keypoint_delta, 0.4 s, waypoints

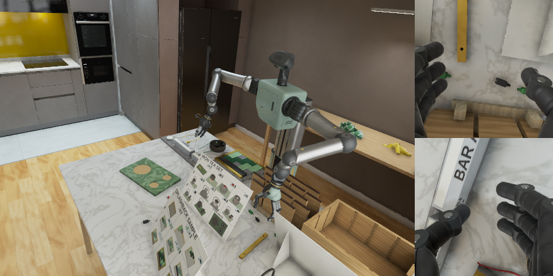R -9 933 1783, -41 91 -6, 41 24 88, 29, tips 0 -24 145, 23 22 146, 0 22 146, -23 22 146. L 349 935 995, -25 95 -19, -68 -3 73, 84, tips 0 51 145, 23 -50 147, 0 -50 147, -23 -50 147. Base. Camera 1080, 3 47 88, 100 -7 0

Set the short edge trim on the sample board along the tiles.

R500500500499500500499500500t500500500i500500500m500500500r500499500 L433595422536510539543511534t500501500i500500500m500500500r500500500 B500500500
